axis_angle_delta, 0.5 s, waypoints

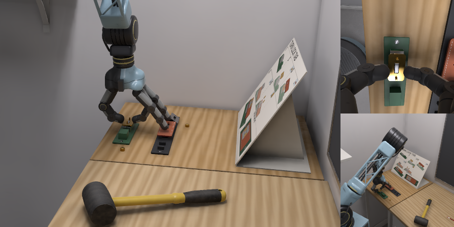R 629 148 30, 10 8 -99, 94 -33 7, 22, tips 0 -25 158, 30 111 168, 0 21 160, -30 111 168. Camera 405 -1407 604, 21 92 -33, 98 -20 4

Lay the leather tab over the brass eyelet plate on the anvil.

position: 0.0 0.0 0.1; gripper: 3.4; thumb: 0.0 -0.7 0.0; index: 0.0 1.1 -0.8; middle: 0.0 0.8 0.0; ring: 0.0 1.1 -0.8
